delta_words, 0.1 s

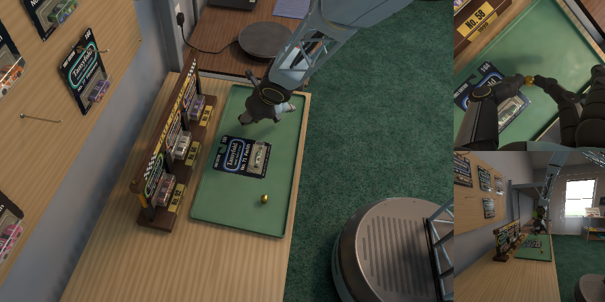R 80 836 716, -12 92 38, 87 -9 49, 13, tips 0 -20 175, 30 113 167, 0 16 178, -30 113 166. Base. Camera 1700, -2 82 57, 100 2 0

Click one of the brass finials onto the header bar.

R left 31 up 49 away 23 ccw 8 tipright 2 close 13t500529486i500492505m500454471r500492505 B500500500
